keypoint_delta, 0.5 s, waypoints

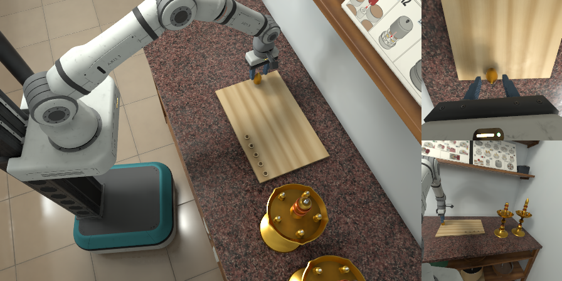R 164 997 787, 0 100 0, -91 0 -42, 47. Base. Camera 1060, -2 89 45, 100 2 0

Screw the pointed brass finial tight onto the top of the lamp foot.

R500533499 B500500500
